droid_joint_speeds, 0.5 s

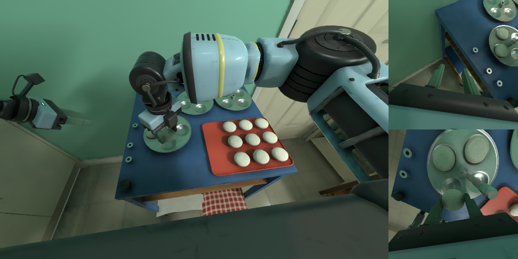R joints 129 5 -97 90 -81 84 -142, 467 46 896, 0 0 -100, 71 -70 0, 50. L joints 120 73 -92 106 98 -52 -15, 561 337 909, 43 -42 -80, -70 -72 0, 42. Torso joints 356. Base. Camera 206 -9 1249, 60 -8 -79, -13 -99 0

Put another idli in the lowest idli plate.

[-0.05, -0.05, -0.03, -0.07, -0.03, -0.03, -0.02, 0.58, 0.00, 0.00, 0.00, 0.00, 0.00, 0.00, 0.00, 0.62, 0.000, 0.000, 0.000, 0.000]
